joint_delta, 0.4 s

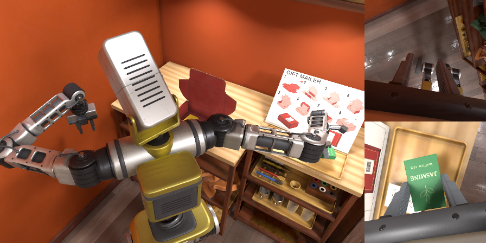R joints 97 127 -111 78 -114 68 -101, 20 -763 79, -19 -34 -92, -88 48 0, 54. L joints 81 56 -66 122 -93 103 -116, 390 215 235, 14 0 -99, 0 -100 0, 40. Torso joints 403. Base. Camera -540 129 1036, 69 -25 -67, -36 -93 -2

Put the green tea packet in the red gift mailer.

R463522526709474547583494 L501500501499502501500500 T498 B500500500
